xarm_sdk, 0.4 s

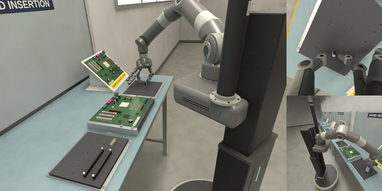R 707 -121 50, 0 0 -100, 42 91 0, 21, tips 0 -23 176, 30 122 159, 0 21 178, -30 124 157. Base. Camera -322 658 575, 72 -53 -45, -61 -79 -6
arm.set_servo_cartesian([706.7, -120.8, 50.3, -179.9, -0.1, 154.9])
arm.set_gripper_position(115)
arm.move_thumb(0.0, -23.4, 176.0)
arm.move_index(30.3, 122.5, 159.0)
arm.move_middle(0.0, 20.6, 178.3)
arm.move_ring(-30.3, 124.0, 157.4)
base.move(0.0, 0.0, 0.0)

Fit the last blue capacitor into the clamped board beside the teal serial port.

arm.set_servo_cartesian([706.6, -120.7, 50.1, -179.9, -0.1, 154.8])
arm.set_gripper_position(54)
arm.move_thumb(0.0, -18.4, 176.0)
arm.move_index(30.3, 124.9, 156.7)
arm.move_middle(0.0, 14.6, 178.3)
arm.move_ring(-30.3, 124.3, 157.1)
base.move(0.1, 0.0, 0.0)
